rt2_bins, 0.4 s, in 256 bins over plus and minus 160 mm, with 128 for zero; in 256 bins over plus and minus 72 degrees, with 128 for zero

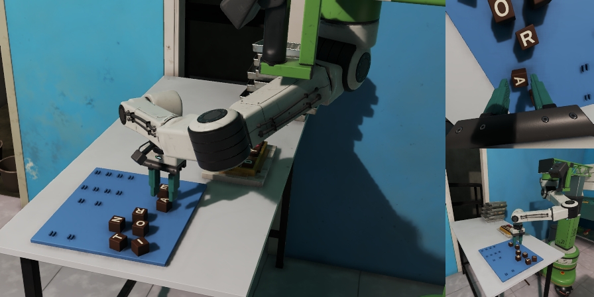R 704 61 58, 0 0 -100, 98 -19 0, 40. Base. Camera 289 1256 811, 20 -87 -45, -97 -24 4

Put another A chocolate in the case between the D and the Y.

0 128 128 116 128 128 128 146 128 128 128
